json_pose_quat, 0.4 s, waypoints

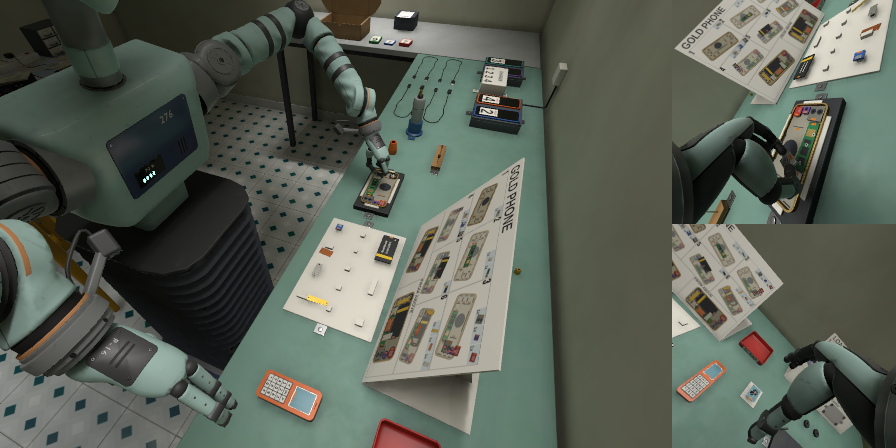R 437 -324 268, 0 0 -100, 100 0 0, 81, tips 13 -10 103, 18 89 104, 3 90 105. L 447 362 39, -1 0 -100, -87 50 0, 8, tips 14 -24 91, 15 -52 92, 6 -38 53. Base. Camera 627 -355 629, -27 62 -74, 93 38 -2
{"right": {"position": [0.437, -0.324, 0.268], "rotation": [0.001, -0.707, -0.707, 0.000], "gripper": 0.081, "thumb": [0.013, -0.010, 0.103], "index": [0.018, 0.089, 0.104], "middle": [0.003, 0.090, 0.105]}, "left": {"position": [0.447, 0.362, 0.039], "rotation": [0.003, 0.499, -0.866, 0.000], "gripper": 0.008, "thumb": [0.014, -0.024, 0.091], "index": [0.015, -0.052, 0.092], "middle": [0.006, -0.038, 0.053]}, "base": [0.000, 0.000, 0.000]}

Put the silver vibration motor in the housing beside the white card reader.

{"left": {"position": [0.447, 0.396, 0.030], "rotation": [0.000, 0.689, -0.725, 0.000], "gripper": 0.000, "thumb": [0.015, -0.030, 0.089], "index": [0.016, -0.046, 0.089], "middle": [0.006, -0.037, 0.053]}}
